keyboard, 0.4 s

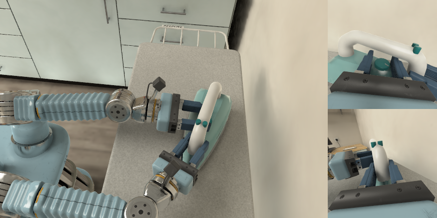R 95 609 385, 57 0 82, 82 -6 -57, 35. L 123 603 459, 99 6 -11, -11 1 -99, 48. Camera 1574, 2 78 63, 100 -2 0

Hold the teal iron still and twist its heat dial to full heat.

R> x5 L> d1 f2 s2 e14 j1 x11
